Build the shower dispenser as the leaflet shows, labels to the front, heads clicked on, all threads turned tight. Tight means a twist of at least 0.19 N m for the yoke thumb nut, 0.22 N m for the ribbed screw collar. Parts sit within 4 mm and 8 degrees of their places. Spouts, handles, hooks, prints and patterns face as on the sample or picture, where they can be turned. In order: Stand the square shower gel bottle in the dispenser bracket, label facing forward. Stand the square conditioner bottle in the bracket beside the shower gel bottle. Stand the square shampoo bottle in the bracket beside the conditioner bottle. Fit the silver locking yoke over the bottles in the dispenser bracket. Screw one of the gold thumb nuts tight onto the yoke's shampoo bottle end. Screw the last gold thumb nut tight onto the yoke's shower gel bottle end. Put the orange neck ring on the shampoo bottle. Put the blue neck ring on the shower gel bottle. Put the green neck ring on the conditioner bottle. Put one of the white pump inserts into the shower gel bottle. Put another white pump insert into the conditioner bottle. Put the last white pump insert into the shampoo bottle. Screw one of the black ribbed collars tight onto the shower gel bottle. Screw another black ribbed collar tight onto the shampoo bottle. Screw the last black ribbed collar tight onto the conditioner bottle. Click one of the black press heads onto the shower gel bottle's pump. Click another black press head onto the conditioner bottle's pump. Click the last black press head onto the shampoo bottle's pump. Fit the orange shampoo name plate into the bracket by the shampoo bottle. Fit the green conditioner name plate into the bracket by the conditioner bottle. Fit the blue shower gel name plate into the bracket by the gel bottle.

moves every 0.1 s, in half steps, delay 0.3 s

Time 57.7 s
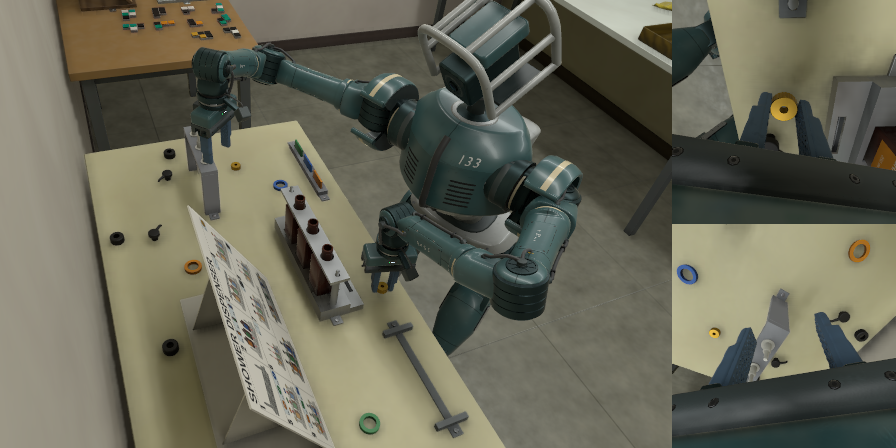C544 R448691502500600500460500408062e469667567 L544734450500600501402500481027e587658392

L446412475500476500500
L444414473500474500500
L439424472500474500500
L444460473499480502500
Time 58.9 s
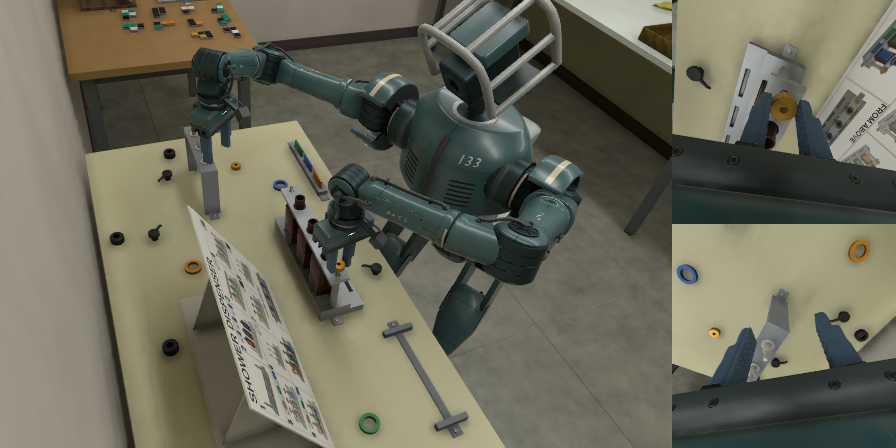C544 R448691502500600500460500408062e469667567 L517708438499600501416500446027e582648398

L500504500
L500508502
L500510502
L500512500
L500512500
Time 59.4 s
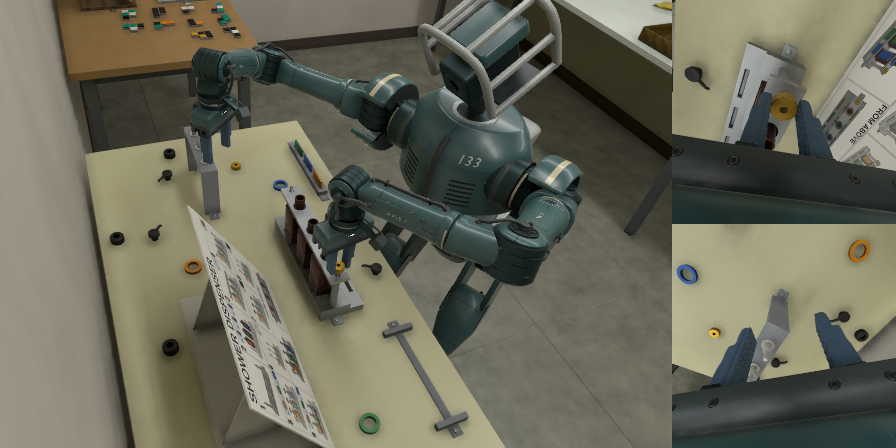C544 R448691502500600500460500408062e469667567 L517709438499600501416499446027e582649398

L500510500
L500510500
L500508500
hold
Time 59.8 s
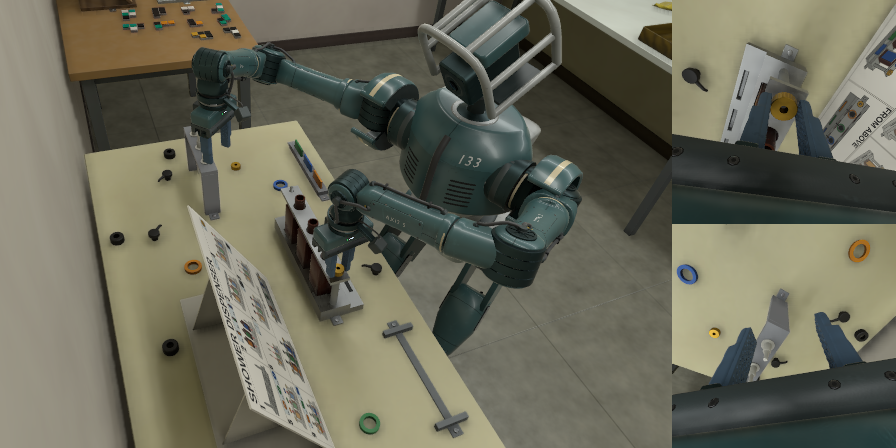C544 R448691502500600500460500408062e469667567 L517711438499600501416500446027e582650398

hold
L500504500500544500500e500502500
L500504500500590500500
L500504500500608500500
L500504500500610500500
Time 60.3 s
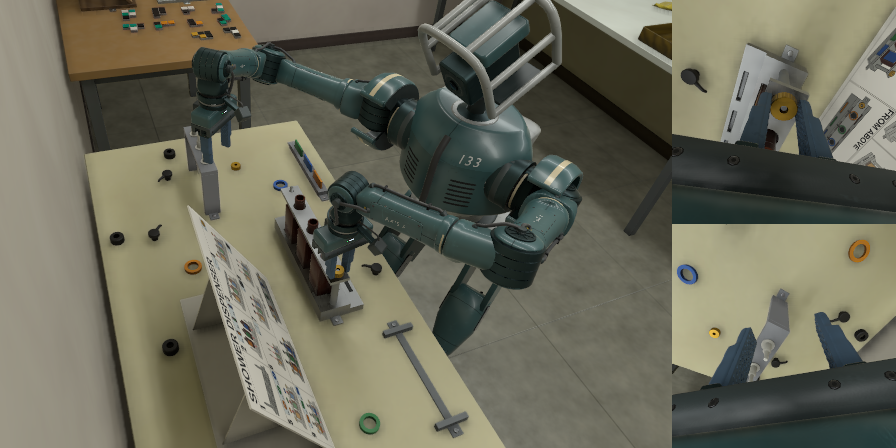C544 R448691502500600500460500408062e469667567 L517712438499600501410500457027e581650398

L500504500500608500500e499514496
L500504500500610500500
L500504500500610500500
L500504498500610500500
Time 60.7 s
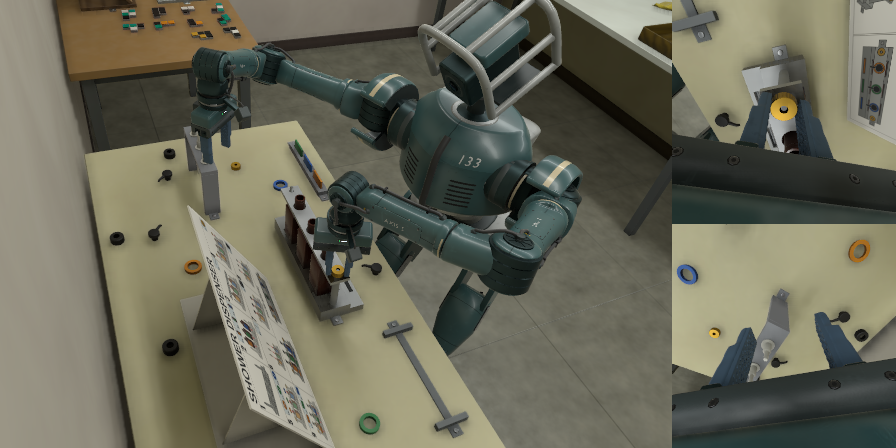C544 R448691502500600500460500408062e469667567 L517712438499600501406499534027e581654397

L501504498500610500500e498512499
L501504498500610500500
L501504498500612500500
L501504498500612500500e498512499
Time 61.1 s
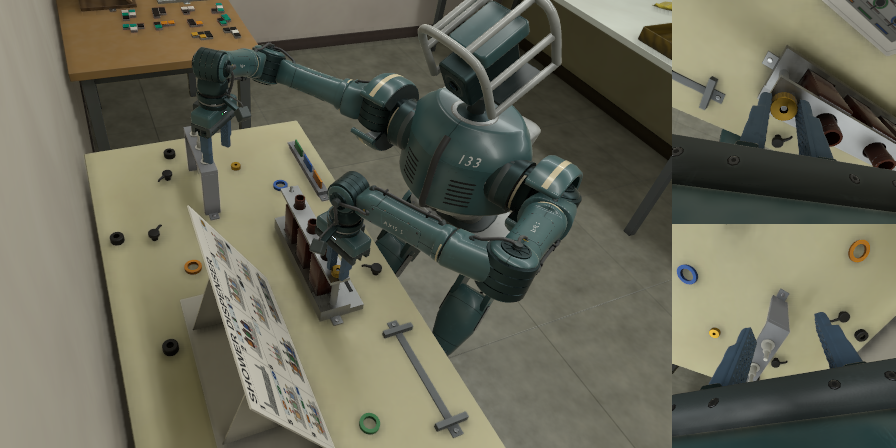C544 R448691503500600500460500408062e469667567 L517712438499600501459499591027e581657396

L501504498500610500500
L501504498500610500500
L501504498498610500500
L501504498498610500500e501508498
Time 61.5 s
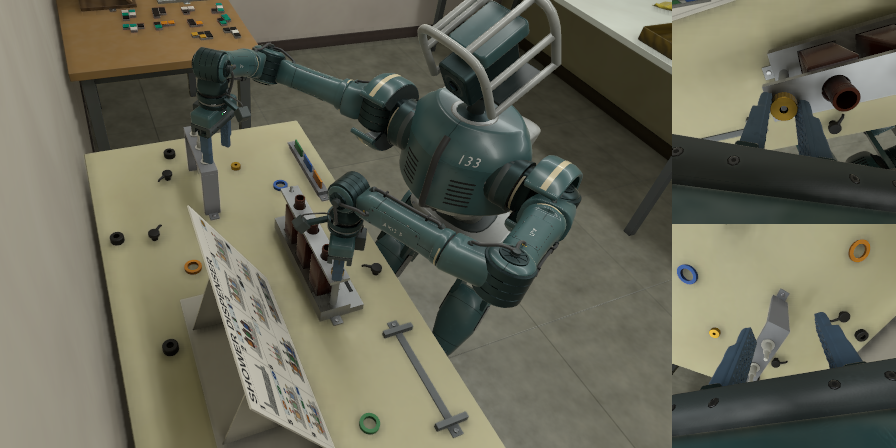C544 R448691503500600500460500408062e469667567 L517712438499600501538500592027e580660396

L501504498500608498500
L501504498498608499500
L501504498498610500500e501508498
L501504498500612500500
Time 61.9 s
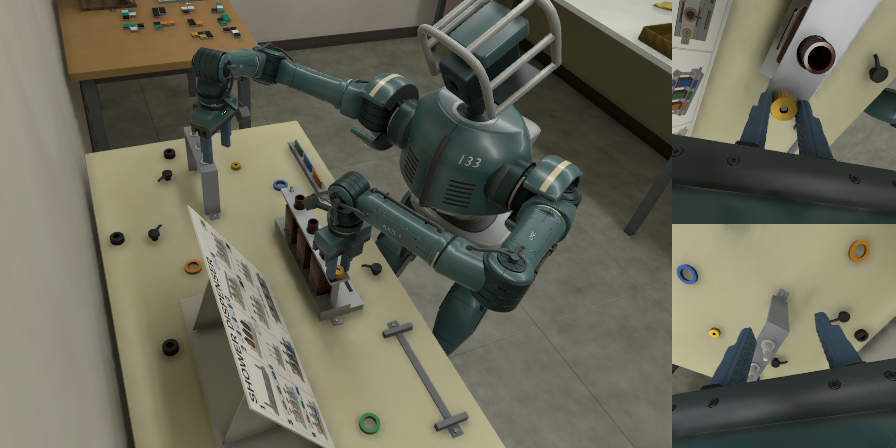C544 R448691502500600500460500408062e469667567 L517712438499600501589500545027e580662396

L501504496500610500500
L501504496498608500500
L499504496498608500500e500502500
L500504498500610500500
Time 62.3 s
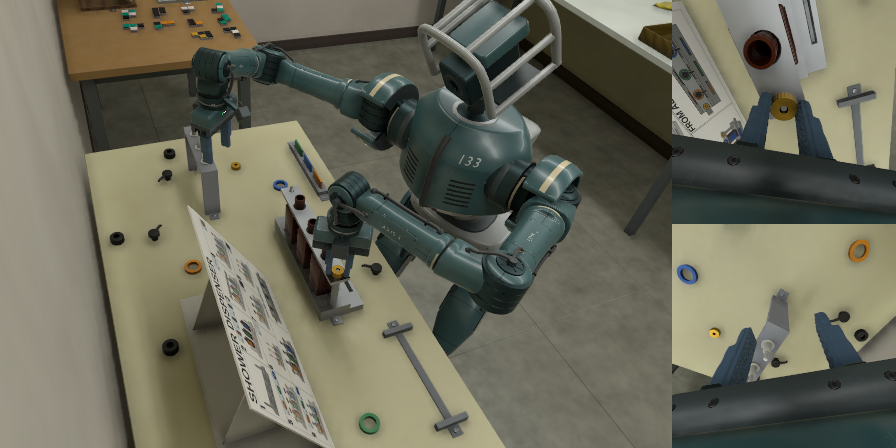C544 R448691503500600500460500408062e469667567 L517712438499600501594501466027e580664395

L500504498500610500500
L500504498500610500500
L500504498500610500500e498506500
L500504498498602500500
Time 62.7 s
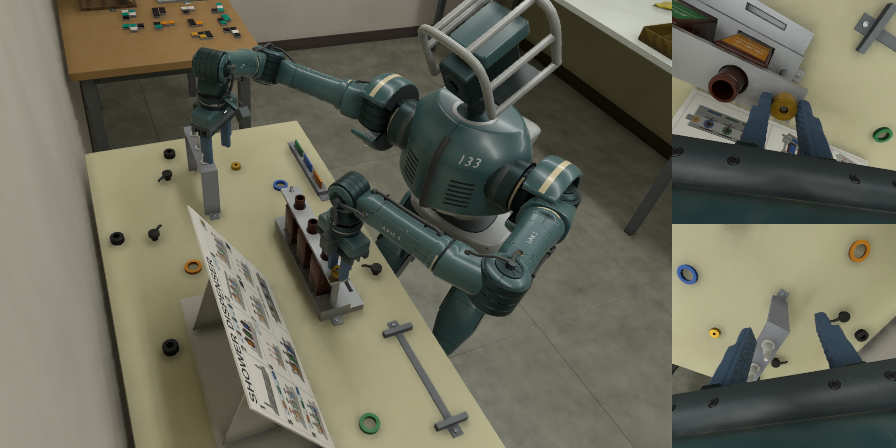C544 R448691502500600500460500408062e469667567 L517712438499600501532501405027e580665395

L500504498498564500500
L500504498500524500500
hold
hold
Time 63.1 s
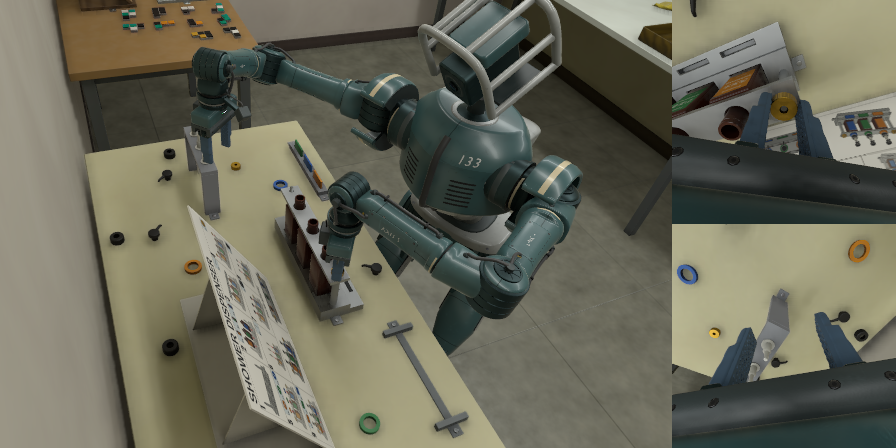C544 R448691502500600500460500408062e469667567 L517712438499600501468500405027e579667395

L500500500
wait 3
L500500500500500500510
L500500500500500500507
hold
hold
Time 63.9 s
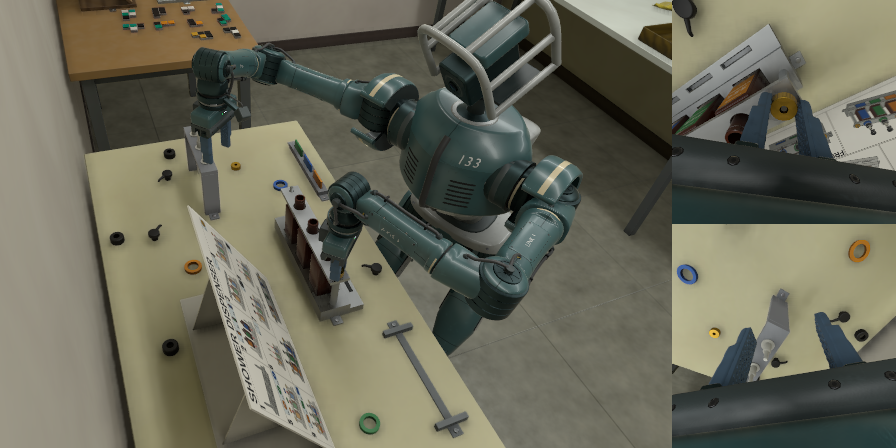C544 R448691502500600500460500408062e469667567 L517712438499600501464500407027e579667395

L500500500500498500500
L500502498500464500500
L500504498500420500500
L500504498500398500500
L500502500500392500500e502492500
